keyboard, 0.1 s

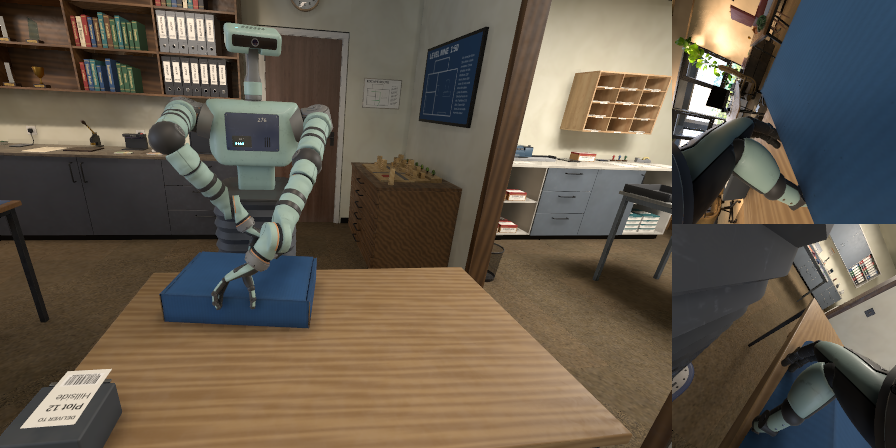R -235 515 1027, 1 99 -14, 100 0 10, 72, tips 13 -4 104, 18 80 105, 3 82 105. L -232 491 700, 1 95 -31, 100 1 6, 70, tips 12 2 104, 18 -81 105, 4 -81 105. Base. Camera 566, 2 35 94, 100 -5 0

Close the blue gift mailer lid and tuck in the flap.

R> f3 x4 thumb 0 1 0 L> x1 index 0 1 0
